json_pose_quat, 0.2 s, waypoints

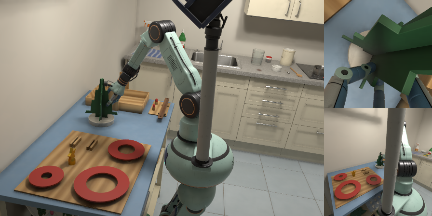R 504 -267 122, 48 11 -87, 24 -97 1, 5, tips 0 -13 147, 7 7 147, -6 7 146. Base. Camera -31 1292 869, 12 -90 -42, -98 -18 10
{"arm": {"position": [0.504, -0.267, 0.122], "rotation": [0.026, -0.961, -0.116, -0.251], "gripper": 0.005, "thumb": [0.000, -0.013, 0.147], "index": [0.007, 0.007, 0.147], "middle": [-0.006, 0.007, 0.146]}, "base": [0.000, 0.000, 0.000]}

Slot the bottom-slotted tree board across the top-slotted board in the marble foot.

{"arm": {"position": [0.505, -0.267, 0.121], "gripper": 0.020, "thumb": [0.000, -0.023, 0.146], "index": [0.017, 0.012, 0.146], "middle": [-0.016, 0.011, 0.145]}}
